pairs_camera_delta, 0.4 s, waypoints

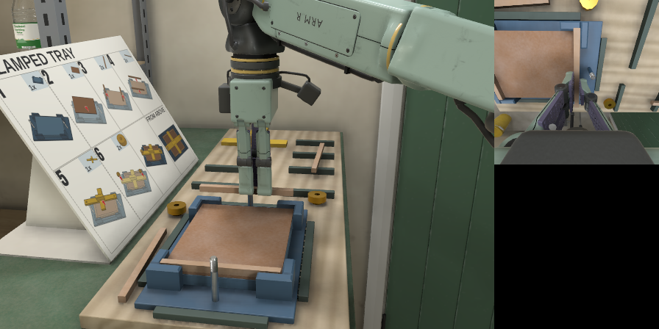R 13 23 654, 2 94 33, 17 -33 93, 8. Base. Camera 326, -2 -94 -33

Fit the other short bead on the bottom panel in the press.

position x=+0 y=+3 z=+1 rotation rx=+0.0 ry=-0.1 rz=+0.1 grip=-8 | base forward=+0 left=+0 turn_left=+0.0
